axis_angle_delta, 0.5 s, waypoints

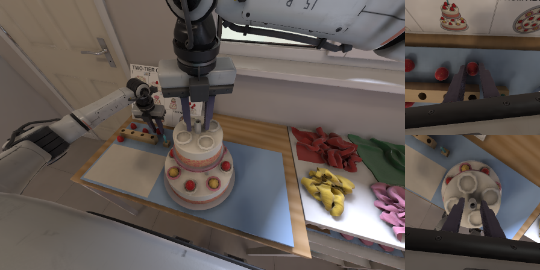R 396 100 298, 13 5 -99, 37 -93 0, 36. L 553 367 42, 13 3 -99, 17 -99 -1, 28. Base. Camera 146 20 553, 64 17 -75, 26 -97 0

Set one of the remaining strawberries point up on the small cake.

right position: -0.7 -4.1 3.7; rotation: 0.03 -0.10 -0.99 2.8
left position: -0.8 -1.5 8.3; rotation: -0.19 -0.90 0.39 0.1; gripper: 2.6
base: 0.0 0.0 0.0
